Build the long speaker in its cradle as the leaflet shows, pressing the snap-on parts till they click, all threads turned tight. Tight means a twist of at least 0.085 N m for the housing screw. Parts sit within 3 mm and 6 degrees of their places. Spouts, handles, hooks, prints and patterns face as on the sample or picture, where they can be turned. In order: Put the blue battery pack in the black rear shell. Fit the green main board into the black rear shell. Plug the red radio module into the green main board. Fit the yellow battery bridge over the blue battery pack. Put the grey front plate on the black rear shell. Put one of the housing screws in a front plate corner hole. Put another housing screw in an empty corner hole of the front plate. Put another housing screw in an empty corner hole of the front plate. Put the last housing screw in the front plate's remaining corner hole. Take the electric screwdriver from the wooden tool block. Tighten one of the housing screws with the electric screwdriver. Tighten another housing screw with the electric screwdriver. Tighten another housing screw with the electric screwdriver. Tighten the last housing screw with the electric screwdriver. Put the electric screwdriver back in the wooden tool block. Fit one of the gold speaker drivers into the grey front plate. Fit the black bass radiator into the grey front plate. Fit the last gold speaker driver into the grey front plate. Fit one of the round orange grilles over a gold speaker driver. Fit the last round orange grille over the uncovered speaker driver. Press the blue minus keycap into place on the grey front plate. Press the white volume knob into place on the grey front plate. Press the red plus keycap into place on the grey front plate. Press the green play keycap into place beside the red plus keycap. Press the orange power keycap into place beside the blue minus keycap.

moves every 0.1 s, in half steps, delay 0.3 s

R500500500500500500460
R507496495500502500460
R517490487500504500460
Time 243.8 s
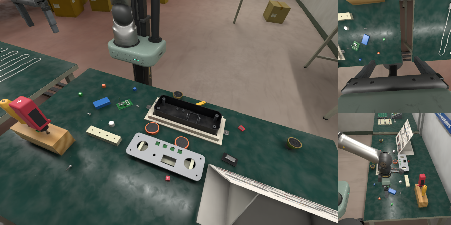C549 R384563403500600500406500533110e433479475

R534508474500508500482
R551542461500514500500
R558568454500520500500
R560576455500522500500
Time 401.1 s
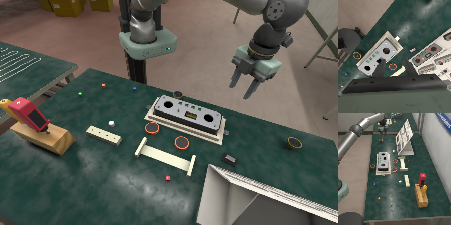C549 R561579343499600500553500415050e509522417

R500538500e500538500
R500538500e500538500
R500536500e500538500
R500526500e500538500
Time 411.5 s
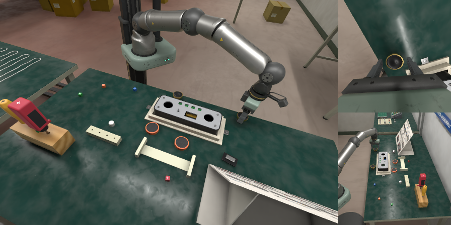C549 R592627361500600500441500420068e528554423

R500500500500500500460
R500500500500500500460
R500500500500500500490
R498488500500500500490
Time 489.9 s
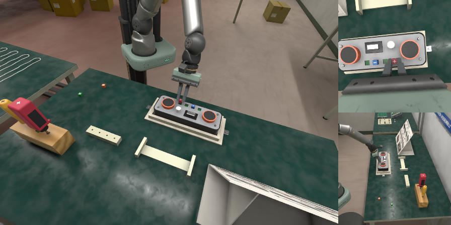C549 R520616370487593465406500535014e508503457

R500510500
R502510500
R502510500
R500510500
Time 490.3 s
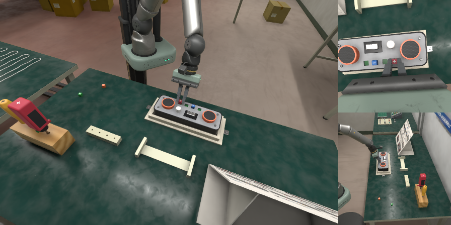C549 R520618370487593465406500535014e509504457

R500514500
R500518500
hold
hold
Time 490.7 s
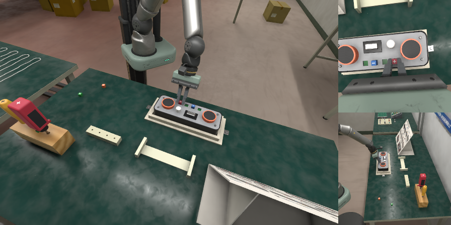C549 R520618370487593465406500535014e509504456

R500510500
R500504500
R500500500
R500498500500500500500
hold
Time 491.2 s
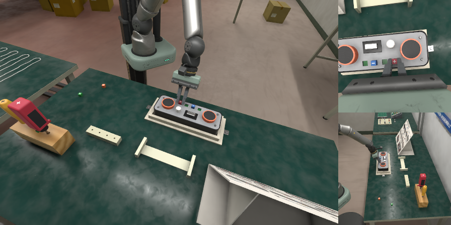C549 R520619370487593465406500535014e509505456

hold
R500498500500500500512
hold
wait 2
R498488502
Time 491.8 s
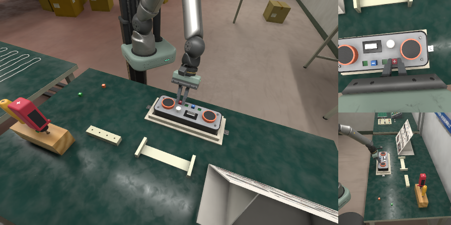C549 R520618370487593465406500535026e509504456

R495466503
R473456505502498498500
R433462509505498497500
R404476514507496497500
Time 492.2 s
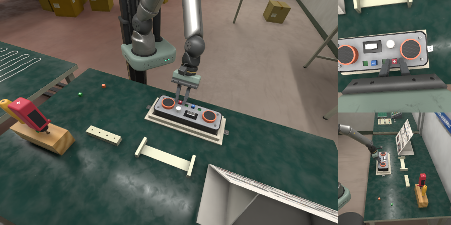C549 R520616370487593465406500535026e507503458

R395490516509496498500
R393500516509496498500
R393504518509496498500
R393504518509496498500
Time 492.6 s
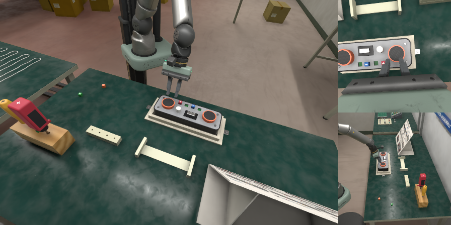C549 R504609373489594468405500532026e493496460

R393504518511496498500
R393504518511496498500
R393504518511496496500
R393504518511494496500
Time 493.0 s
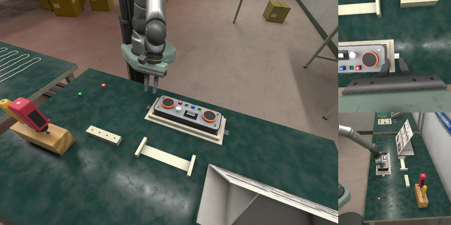C549 R480610376492596474404500529026e481493459

R395504516511494498500
R393504518511496498500
R393504518511496498500
R393502518509494498500
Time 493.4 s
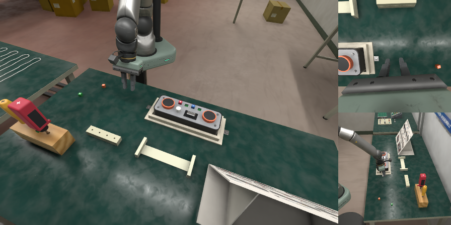C549 R457611380496598482403500525026e471493456

R395502516508494500500
R393504516510496500500
R393504516511496498500
R393510518509496498500
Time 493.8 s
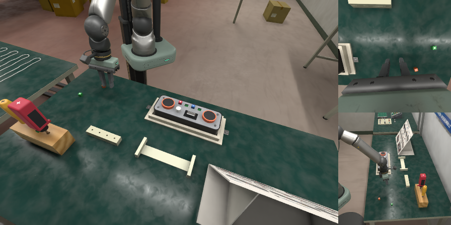C549 R430611384498599490402500521026e463495451

R395520518508496500500
R414538514506496499500
R441558509506498499500
R468558506504498501500
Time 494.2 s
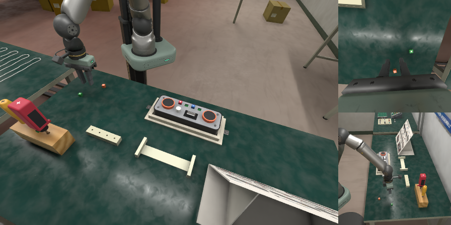C549 R409613387500600496402500519026e453500443

R487538502
R496516499
hold
R502502500
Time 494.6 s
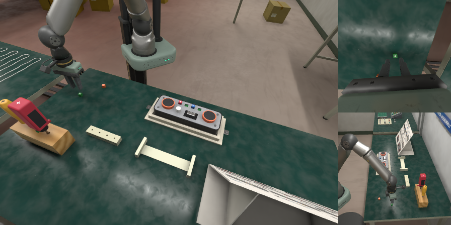C549 R398624389500600500401500517026e447506435

hold
hold
hold
R502514500500498500507
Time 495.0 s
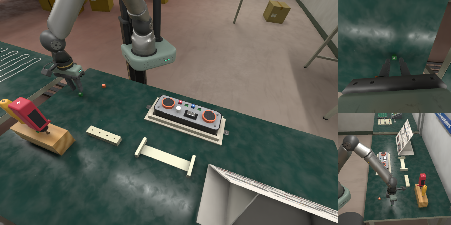C549 R398626388500600500401500517026e447506435

R502526500500494500500
R502530500
R502524500
R500520500
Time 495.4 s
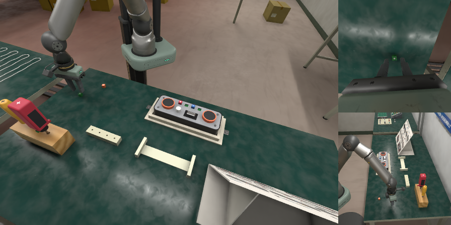C549 R398629388500600500401500514033e446507434

R500514500
R500508500
hold
hold
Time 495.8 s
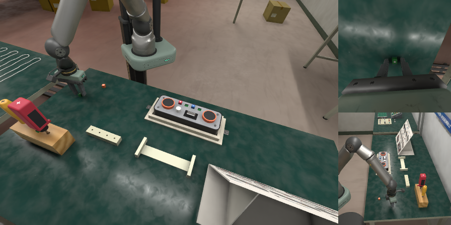C549 R398633388500600500401500514033e445509432

hold
R500500500500500500467
hold
hold
hold
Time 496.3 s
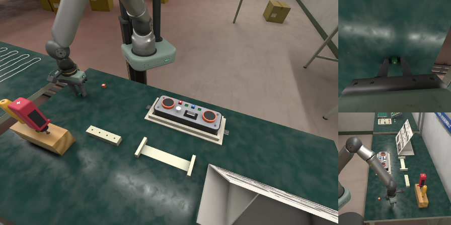C549 R398633388500600500401500514030e444509432

R502488500
R502464498e518486512
R515442497500502500500
R536428493
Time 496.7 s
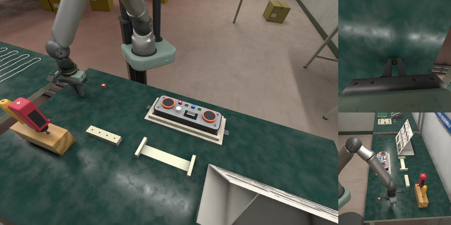C549 R398633389500600500401500514014e445509432

R561432490502504500500
R586454486
R599476483500504500500
R604488482500504500500
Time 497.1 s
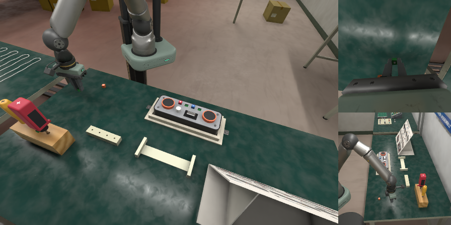C549 R404620387500600500401500515014e453502439

R604494482500504498500
R605496482500506498500
R605496482500506500500
R605496482500504500500
